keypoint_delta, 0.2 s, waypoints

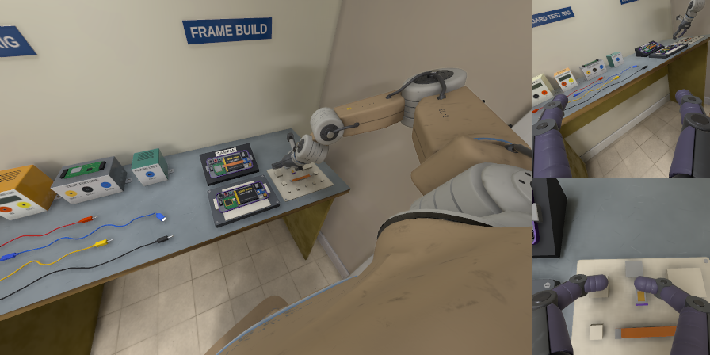R 76 471 531, -21 77 60, 95 0 32, 28, tips 0 -22 130, 0 22 131. L -475 351 -253, 12 7 99, 96 25 -14, 126, tips 0 75 146, 0 -74 147. Base. Head -37 45. Camera 1331, 0 71 70, 100 0 0

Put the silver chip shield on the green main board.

R516513516495492505485492506i500500500 L500500500500500500500499500 B500500500 E501500
